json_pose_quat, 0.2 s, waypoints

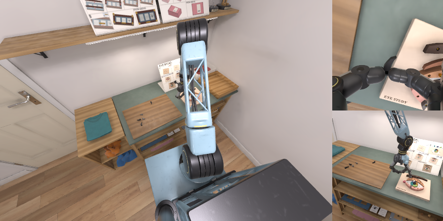R 682 -247 76, 0 0 -100, 40 -92 -1, 5, tips 0 -16 158, 30 103 174, 0 12 160, -30 95 176. Camera 9 177 904, 55 -21 -81, -36 -93 0
{"arm": {"position": [0.682, -0.247, 0.076], "rotation": [0.002, -0.979, -0.205, 0.001], "gripper": 0.005, "thumb": [0.000, -0.016, 0.158], "index": [0.030, 0.103, 0.174], "middle": [0.000, 0.012, 0.160], "ring": [-0.030, 0.095, 0.176]}}

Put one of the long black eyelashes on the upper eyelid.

{"arm": {"position": [0.695, -0.311, 0.076], "rotation": [0.003, -0.996, -0.088, 0.000], "gripper": 0.000, "thumb": [0.000, -0.011, 0.156], "index": [0.030, 0.108, 0.170], "middle": [0.000, 0.004, 0.156]}}
